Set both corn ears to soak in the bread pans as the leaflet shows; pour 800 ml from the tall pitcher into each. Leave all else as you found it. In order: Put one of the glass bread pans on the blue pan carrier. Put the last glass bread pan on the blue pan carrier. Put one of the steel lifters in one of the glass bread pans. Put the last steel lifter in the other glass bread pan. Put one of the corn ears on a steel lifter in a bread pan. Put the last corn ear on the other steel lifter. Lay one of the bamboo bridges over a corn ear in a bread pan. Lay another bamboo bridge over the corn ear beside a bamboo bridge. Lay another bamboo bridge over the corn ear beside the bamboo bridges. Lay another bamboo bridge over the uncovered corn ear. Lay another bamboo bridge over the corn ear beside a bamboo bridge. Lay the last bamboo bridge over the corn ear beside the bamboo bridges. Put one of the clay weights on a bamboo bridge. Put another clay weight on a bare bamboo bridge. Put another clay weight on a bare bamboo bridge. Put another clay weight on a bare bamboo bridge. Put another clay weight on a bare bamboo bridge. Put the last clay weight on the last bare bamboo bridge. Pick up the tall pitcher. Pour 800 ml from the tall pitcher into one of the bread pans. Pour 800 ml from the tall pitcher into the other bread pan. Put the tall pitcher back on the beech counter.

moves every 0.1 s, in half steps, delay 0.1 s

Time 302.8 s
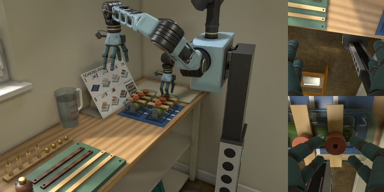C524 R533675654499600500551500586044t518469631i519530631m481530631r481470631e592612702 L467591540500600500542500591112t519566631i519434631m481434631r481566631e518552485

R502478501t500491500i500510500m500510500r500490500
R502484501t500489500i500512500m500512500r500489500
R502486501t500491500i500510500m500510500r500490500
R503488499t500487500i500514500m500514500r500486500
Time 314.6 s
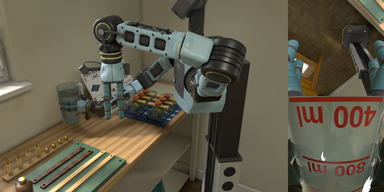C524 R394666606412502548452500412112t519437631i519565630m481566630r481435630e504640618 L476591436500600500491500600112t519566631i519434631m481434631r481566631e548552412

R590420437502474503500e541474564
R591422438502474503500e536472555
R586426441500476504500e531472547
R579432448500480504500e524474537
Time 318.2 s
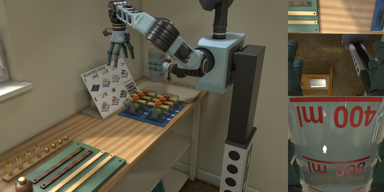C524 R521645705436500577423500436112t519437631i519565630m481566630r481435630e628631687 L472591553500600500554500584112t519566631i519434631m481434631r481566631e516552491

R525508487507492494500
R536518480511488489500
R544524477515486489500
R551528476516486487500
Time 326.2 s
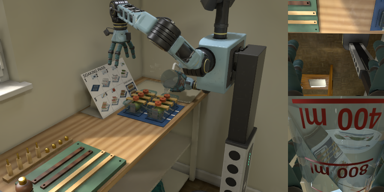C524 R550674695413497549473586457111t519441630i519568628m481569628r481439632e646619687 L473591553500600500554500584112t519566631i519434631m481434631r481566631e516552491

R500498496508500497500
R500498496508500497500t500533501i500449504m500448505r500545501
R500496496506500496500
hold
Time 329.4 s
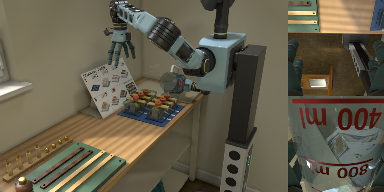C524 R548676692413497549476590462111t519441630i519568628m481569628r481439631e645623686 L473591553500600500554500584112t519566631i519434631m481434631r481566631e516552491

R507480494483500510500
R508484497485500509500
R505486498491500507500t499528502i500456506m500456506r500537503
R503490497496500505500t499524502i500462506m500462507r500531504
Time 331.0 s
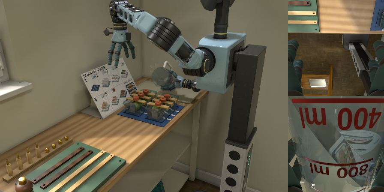C524 R533673702413497549469582451112t519440630i519568628m481569628r481438631e639626687 L473591553500600500554500584112t519566631i519434631m481434631r481566631e516552491

R475494518
Rt500527502i500459506m500459507r500534504
Rt500537500i500444502m500444503r500550500
Ri500443502m500443503r500551500
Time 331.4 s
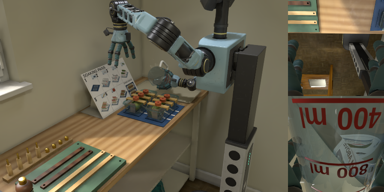C524 R528673707413497549470582452112t519440630i519568628m481569628r481438631e636628687 L473591553500600500554500584112t519566631i519434631m481434631r481566631e516552491

Rt499531501i500452504m500452505r500542502
Rt499526502i500459505m500459506r500535503
Rt499523502i500465506m500465507r500529504
R502494496t500520503i500469507m500469507r500525504
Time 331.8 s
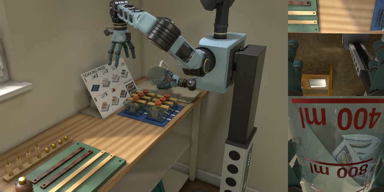C524 R528673707413497549470583452111t519441630i519568628m481569628r481438631e636627687 L473591553500600500554500584112t519566631i519434631m481434631r481566631e516552491

R500494494t500519503i500472507m500471507r500522504
Rt499517503i500473507m500473507r500520504
Ri500474507m500474507r500519504
Rt499520502i500469506m500469507r500524504
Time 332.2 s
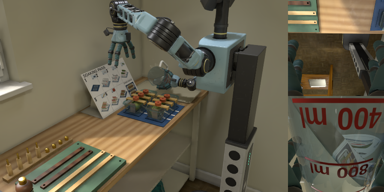C524 R528673706413497549470583452112t519440630i519569628m481570628r481438631e636628687 L473591553500600500554500584112t519566631i519434631m481434631r481566631e516552491

R502494496t500530502i500453505m500453506r500540503
Rt500536500i500444502m500444503r500550500
Rr500549500
Rt499533501i500450504m500450505r500544502
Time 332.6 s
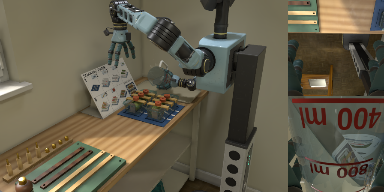C524 R528673706413497549470583452111t519441630i519568628m481569628r481438631e636628687 L473591553500600500554500584112t519566631i519434631m481434631r481566631e516552491

Rt499527502i500458505m500458506r500536503
Rt499523503i500465506m500465507r500529504
Rt499520503i500469506m500469507r500525504
Rt499518503i500472507m500472507r500521504
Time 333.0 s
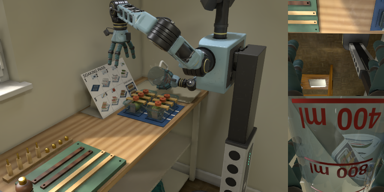C524 R528673706413497549470583452111t519440630i519568628m481569628r481438631e636628687 L473591553500600500554500584112t519566631i519434631m481434631r481566631e516552491

Rt500517503i500474507m500474507r500520504
Rr500519504
Rt500521502i500468506m500468507r500525504
Rt499530502i500453505m500453506r500540503
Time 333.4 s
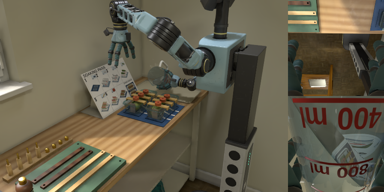C524 R528673706413497549470583452112t519440630i519569628m481570628r481438631e636628687 L473591553500600500554500584112t519566631i519434631m481434631r481566631e516552491

Rt499535501i500446503m500445504r500548501
Rm500446504
Rt499530502i500454505m500454506r500540503
Rt499525502i500461506m500461506r500533503
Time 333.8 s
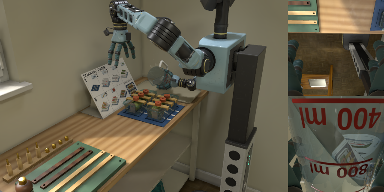C524 R528673706413497549470583452111t519441630i519568628m481569628r481438631e636628687 L473591553500600500554500584112t519566631i519434631m481434631r481566631e516552491

Rt499522502i500466506m500465507r500528504
Rt500520502i500469506m500469507r500525504
Rt500519503i500471507m500471507r500523504
Rt499518503i500473507m500473507r500521504
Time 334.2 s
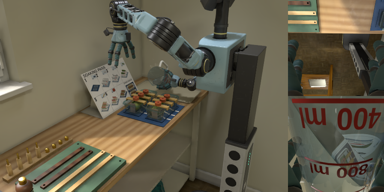C524 R528673706413497549470583452111t519440630i519568628m481569628r481438631e636628687 L473591553500600500554500584112t519566631i519434631m481434631r481566631e516552491

Rt499517503i500474507m500474507r500519504
Rt499519503i500470507m500470507r500522504
Rt499528502i500456506m500456506r500537503
Rt499535501i500445503m500445504r500548501
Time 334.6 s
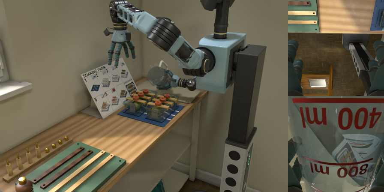C524 R528673706413497549470583452112t519441630i519569628m481570628r481438631e636628687 L473591553500600500554500584112t519566631i519434631m481434631r481566631e516552491

Rt499536500r500549500
Rt500531501i500453504m500453505r500541502
Rt500526502i500460505m500460506r500534503
Rt500522502i500465506m500465507r500528504
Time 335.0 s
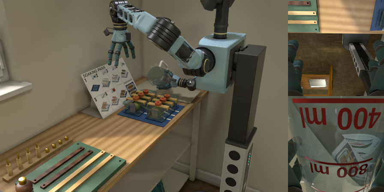C524 R528673706413497549470583452111t519441630i519568628m481569628r481438631e636628687 L473591553500600500554500584112t519566631i519434631m481434631r481566631e516552491

Rt499520503i500469507m500469507r500524504
Rt499518503i500472507m500472507r500521504
Rt499517503i500474507m500474507r500519504
hold
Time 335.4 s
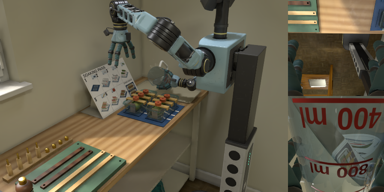C524 R528673706413497549470583452112t519440630i519569628m481569628r481438631e636628687 L473591553500600500554500584112t519566631i519434631m481434631r481566631e516552491

Rt499519503i500470507m500470507r500523504
Rt499529502i500455505m500455506r500538503
Rt499536500i500444502m500444503r500549500
Rr500550500
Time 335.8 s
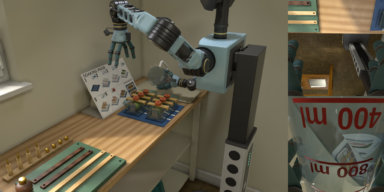C524 R528673706413497549470583452112t519441630i519568628m481569628r481438631e636628687 L473591553500600500554500584112t519566631i519434631m481434631r481566631e516552491

Rt500531501i500452504m500452505r500542502
Rt500526502i500461505m500461506r500533503
Rt500522503i500466506m500466507r500527504
Rt499519503i500470507m500470507r500523504
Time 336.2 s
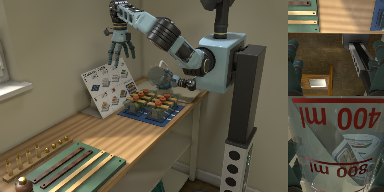C524 R528673706413497549470583452111t519441630i519568628m481569628r481438631e636628687 L473591553500600500554500584112t519566631i519434631m481434631r481566631e516552491

Rt499518503i500471507m500472507r500522504
Rt499517503i500473507m500473507r500520504
Rm500473507
R502494496505502498500t499518503m500472507r500521504
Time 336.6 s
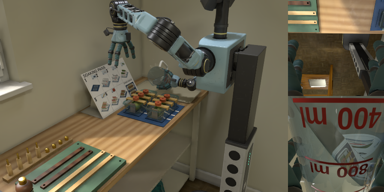C524 R528673706413497549470583452112t519441630i519569628m481570628r481438631e636628687 L473591553500600500554500584112t519566631i519434631m481434631r481566631e516552491

R503496499509502495500t500527502i500458506m500458507r500535504
R503498497514502493500t500537500i500443502m500443503r500551500
R504502495519502491500i500444502m500444503r500550500
R502504490519500491500t499530501i500452504m500452505r500541502
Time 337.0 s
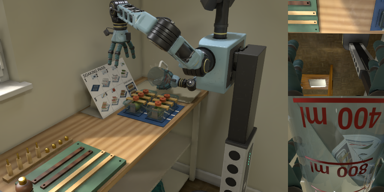C524 R528673706414497550471584455111t519441630i519568628m481569628r481439631e636628687 L473591553500600500554500584112t519566631i519434631m481434631r481566631e516552491

R502506490520500489500t499526502i500460506m500460506r500534503
R499504491520500489500t499522502i500466506m500466507r500528504
R500498494517500490500t499519503i500470507m500470507r500523504
R502492496514500493500t500517503i500472507m500472507r500521504
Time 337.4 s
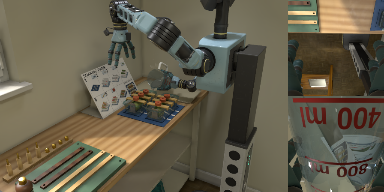C524 R528675705413497550476590464111t519441630i519568628m481569628r481438631e635629687 L473591553500600500554500584112t519566631i519434631m481434631r481566631e516552491

R502490496i500473507m500474507r500519504
R502490496m500472507r500520504
Rt499527502i500458506m500458506r500535503
R502492496503500499500t499537500i500443502m500443503r500551500
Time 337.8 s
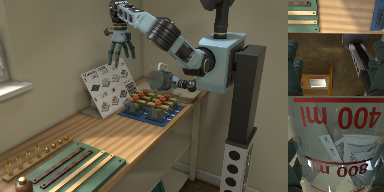C524 R528675705413497550479593469112t519441630i519569628m481570628r481438631e635629687 L473591553500600500554500584112t519566631i519434631m481434631r481566631e516552491

R502492496505500498500t499536500m500444503r500550500
R502492496t500530501i500452504m500452505r500541502
R502492496t500526502i500460506m500460506r500534503
R502490496505500498500t500522502i500465506m500466507r500528504
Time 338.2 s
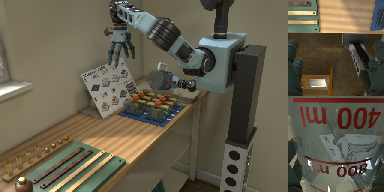C524 R528674705413497550479593470110t519441630i519568628m481569628r481439631e635629687 L473591553500600500554500584112t519566631i519434631m481434631r481566631e516552491

Rt499519503i500470507m500470507r500523504
R502490496505500498500t499517503i500472507m500472507r500521504
R502492496505500498500i500473507m500473507r500519504
R502492496505500498500r500520504
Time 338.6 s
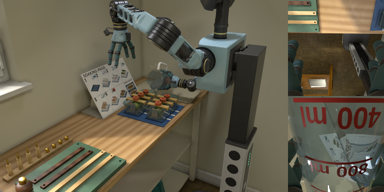C524 R528674705413497550480594471112t519441630i519569628m481569628r481438631e635628687 L473591553500600500554500584112t519566631i519434631m481434631r481566631e516552491

R502492496505500498500t500519502i500470506m500471507r500522504
R500490496505500498500t500528501i500455505m500456506r500538503
R500490496505500498500t500537500i500442502m500442503r500551500
Rt499533501i500448504m500448505r500546501
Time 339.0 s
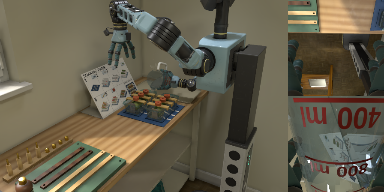C524 R528673704413497550481594473111t519441630i519568628m481569628r481438631e635628687 L473591553500600500554500584112t519566631i519434631m481434631r481566631e516552491

R502492496505500498500t499527502i500457505m500457506r500537503
Rt499523502i500463506m500464506r500530503
R502492496t500520503i500468507m500468507r500525504
R502492496503500497500t500518503i500472507m500472507r500521504
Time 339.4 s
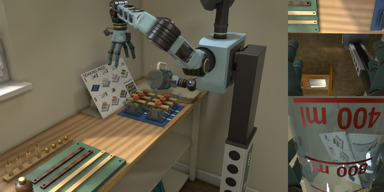C524 R528673704413497550482595474111t519441630i519568628m481569628r481438631e635628687 L473591553500600500554500584112t519566631i519434631m481434631r481566631e516552491

Rt500517503i500474507m500474507r500519504
R500492496505500498500
Ri500472507m500473507r500520504
Rt499522502i500464506m500465507r500528504
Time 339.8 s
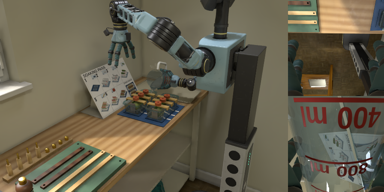C524 R527672704413497550483595475112t519441630i519569628m481570628r481438631e636628687 L473591553500600500554500584112t519566631i519434631m481434631r481566631e516552491

R502494496504500500500t499533501i500448504m500448505r500545502
R502492496505500498500t499537500i500443502m500443503r500551500
Rt500533500i500449503m500449504r500545501
R502492496t500528502i500456505m500457506r500537503
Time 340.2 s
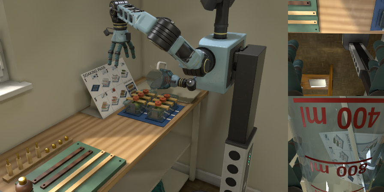C524 R527672704413497550483596477110t519441630i519568628m481569628r481439632e636628687 L473591553500600500554500584112t519566631i519434631m481434631r481566631e516552491

R500494496503500497500t500524502i500463506m500463506r500531503
R500494496t499520503i500468507m500468507r500526504
R500492496505500498500t499518503i500471507m500471507r500522504
Rt500517503i500473507m500474507r500520504
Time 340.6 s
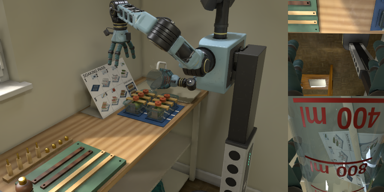C524 R527671703413497550484596478111t519441630i519568628m481569628r481438631e636627687 L473591553500600500554500584112t519566631i519434631m481434631r481566631e516552491

R502492496r500519504
Ri500472506m500472507r500521504
R502494496503500497500t499519502i500470506m500470507r500523504
R502494496505500498500t499528502i500456505m500456506r500538503
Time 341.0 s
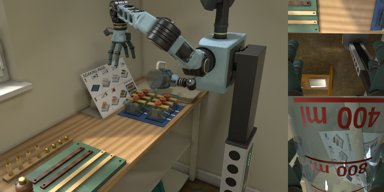C524 R527671703413497550485597479112t519441630i519569628m481569628r481438631e636627688 L473591553500600500554500584112t519566631i519434631m481434631r481566631e516552491

R500492496r500537503
Rt500525502i500461506m500461507r500532504
R500492496503500499500t500522502i500466506m500466507r500528504
R502494496503500497500t500520502i500469506m500469507r500525504
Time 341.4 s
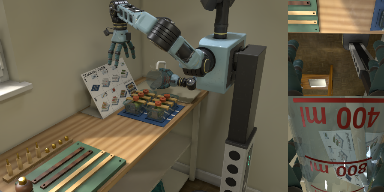C524 R527670703413497550485597480111t519441630i519568628m481569628r481438631e636627688 L473591553500600500554500584112t519566631i519434631m481434631r481566631e516552491

R502494496505500498500t500519502i500470506m500470507r500523504
R502494496t500518503i500472507m500472507r500521504
R500494496505500498500t500517503i500473506m500474507r500520504
R500494496i500474506r500519504
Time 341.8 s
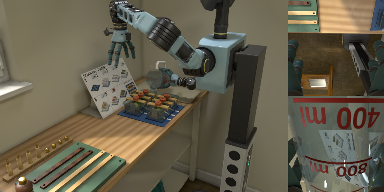C524 R527670703413497550486597482111t519441630i519568628m481569628r481438631e636627688 L473591553500600500554500584112t519566631i519434631m481434631r481566631e516552491

R500494496
R502494496503500499500r500520504
R502492496503500497500i500472507m500473507r500521504
R502492496505500498500
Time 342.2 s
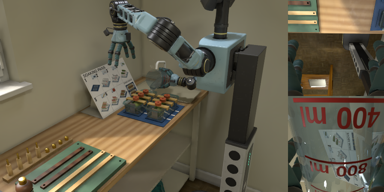C524 R526669702413497549487598483112t519440630i519568628m481569628r481438631e636627688 L473591553500600500554500584112t519566631i519434631m481434631r481566631e516552491

R500492496505500498500m500472507
R500492494505500498500t499518503i500472506
R500492494505500498500r500522504
R500492496505500498500i500471506m500471507
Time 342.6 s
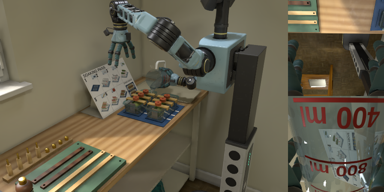C524 R526669702413497549488598485112t519440630i519568628m481569628r481438631e636627688 L473591553500600500554500584112t519566631i519434631m481434631r481566631e516552491

hold
hold
Rt500519502i500471506r500523504
hold
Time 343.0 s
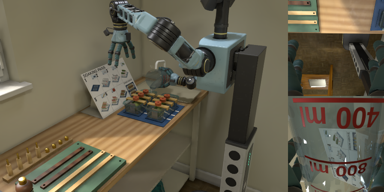C524 R526668701413497549489599487112t519440630i519568629m481569628r481438631e636627688 L473591553500600500554500584112t519566631i519434631m481434631r481566631e516552491

hold
R503498497503498499500
R503498497505498498500t500518503i500472506m500472507r500521504
R502496496t500517503i500473506m500473507r500520504
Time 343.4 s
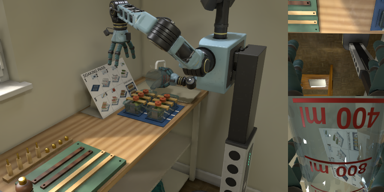C524 R526668701413497549489599487111t519440630i519568628m481569628r481438631e636627688 L473591553500600500554500584112t519566631i519434631m481434631r481566631e516552491

R502494496505500498500i500474506m500474507
R500492496r500519504
R502494496503500497500r500520504
R502494496
